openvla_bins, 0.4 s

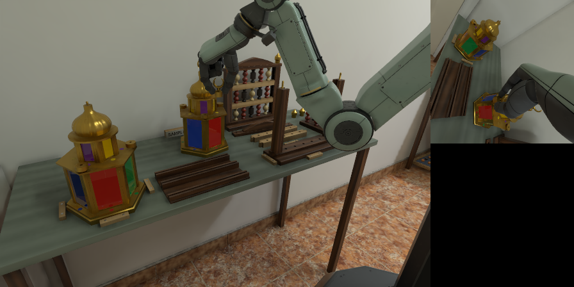R 7 -152 718, 3 70 72, -100 -1 5, 6, tips 20 37 149, 21 71 150, 8 54 76, -13 51 67. Base. Camera 423, -1 -90 -43

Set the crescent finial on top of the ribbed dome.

57 135 82 128 128 128 0 128 128 128 128 128 128 128 128 128 128 128 128 128 128 128
